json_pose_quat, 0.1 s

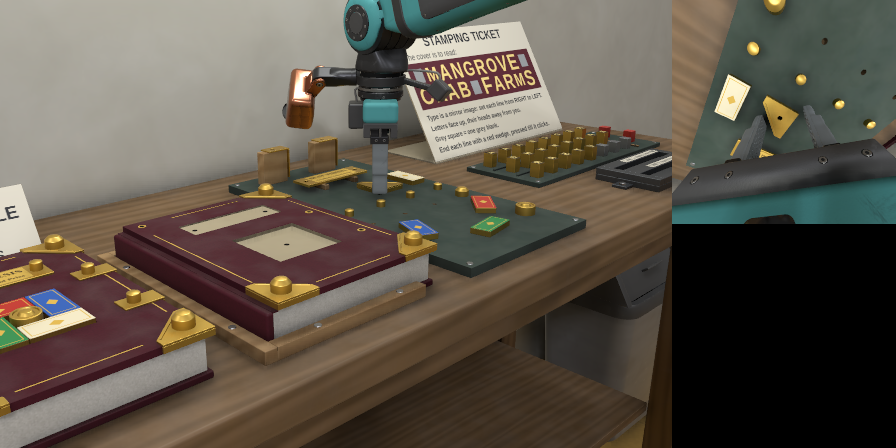R 801 -77 17, 0 0 -100, -68 73 0, 54. Base. Camera 78 704 315, 68 -65 -32, -69 -72 -1
{"arm": {"position": [0.801, -0.077, 0.017], "rotation": [0.000, -0.367, 0.930, 0.001], "gripper": 0.054}, "base": [0.000, 0.000, 0.000]}

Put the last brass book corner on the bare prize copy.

{"arm": {"position": [0.801, -0.076, 0.018], "gripper": 0.037}}
